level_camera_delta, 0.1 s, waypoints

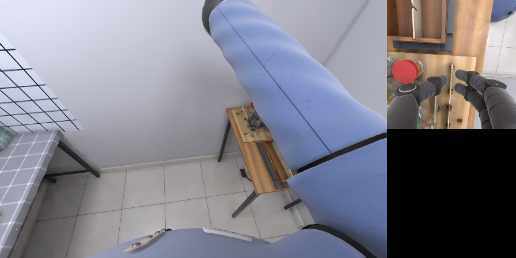R 384 775 620, 0 100 -1, -99 0 -13, 13, tips 0 -18 177, 15 17 178, -15 17 178. Base. Camera 874, 0 79 61, 100 0 0

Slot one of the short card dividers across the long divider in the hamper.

R499528503500500500499t500500500i500500500m500500500 B500501500
